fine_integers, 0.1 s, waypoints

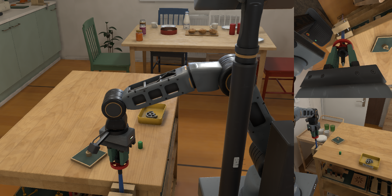R 86 473 993, 1 0 -100, 46 89 0, 27. Base. Camera -687 399 1579, 90 -2 -44, -4 -100 -2
8641,47292,99292,7365,30489,54,2673,0,0,0

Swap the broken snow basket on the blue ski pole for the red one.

8665,47267,99387,14657,27797,151,30,-4,1,-5
